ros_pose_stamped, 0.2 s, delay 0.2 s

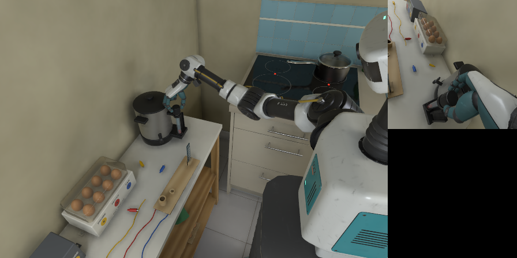R 541 -527 219, -1 0 -100, 89 46 -1, 33, tips 15 24 124, 23 72 125, 6 72 125, -10 40 66, -21 39 59. Base. Camera 218 337 945, 20 -70 -69, -97 -22 -6
pose: {position: {x: 0.5414, y: -0.5267, z: 0.2188}, orientation: {x: -0.518, y: -0.855, z: 0.003, w: 0.001}}
gripper: {position: 0.0333}
thumb: {thumb_x: 0.0152, thumb_y: 0.0237, thumb_z: 0.1241}
index: {index_x: 0.0234, index_y: 0.0716, index_z: 0.1252}
middle: {middle_x: 0.0063, middle_y: 0.0723, middle_z: 0.1251}
ring: {ring_x: -0.0098, ring_y: 0.0400, ring_z: 0.0660}
little: {little_x: -0.0210, little_y: 0.0391, little_z: 0.0594}
base: {forward: 0.0000, left: 0.0000, turn_left: 0.000}

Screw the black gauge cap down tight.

pose: {position: {x: 0.5411, y: -0.5247, z: 0.2198}, orientation: {x: -0.693, y: -0.721, z: 0.002, w: 0.003}}
gripper: {position: 0.0132}
thumb: {thumb_x: 0.0181, thumb_y: 0.0501, thumb_z: 0.1161}
index: {index_x: 0.0224, index_y: 0.0581, index_z: 0.1223}
middle: {middle_x: 0.0054, middle_y: 0.0593, middle_z: 0.1209}
ring: {ring_x: -0.0098, ring_y: 0.0400, ring_z: 0.0631}
little: {little_x: -0.0212, little_y: 0.0392, little_z: 0.0567}
base: {forward: 0.0001, left: 0.0000, turn_left: 0.000}
